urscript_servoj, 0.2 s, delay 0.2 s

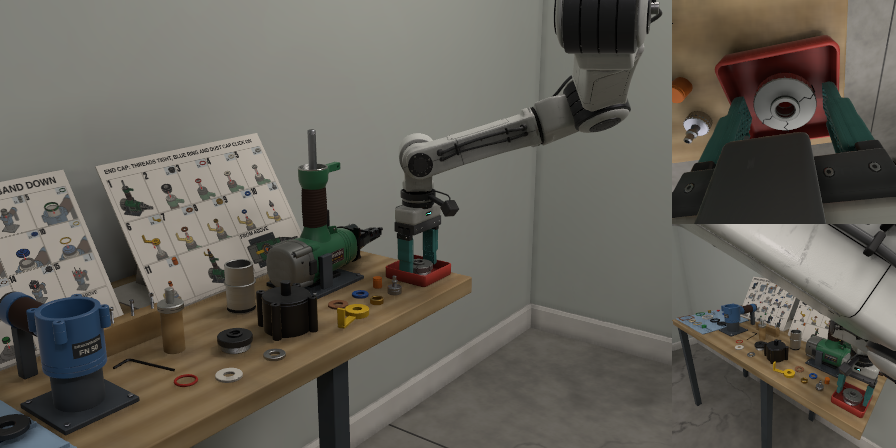R joints 59 66 -114 101 61 -74 38, 799 -86 30, 0 0 -100, 24 -97 0, 72. Torso joints 488. Camera -342 912 555, 79 -55 -28, -58 -81 -3
servoj([1.0340, 1.1524, -1.9853, 1.7681, 1.0592, -1.2877, 0.6592])
rq_move(61)
set_torso([0.488])

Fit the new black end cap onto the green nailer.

servoj([1.0427, 1.2280, -1.9433, 1.8725, 1.1221, -1.3432, 0.6907])
rq_move(60)
set_torso([0.487])
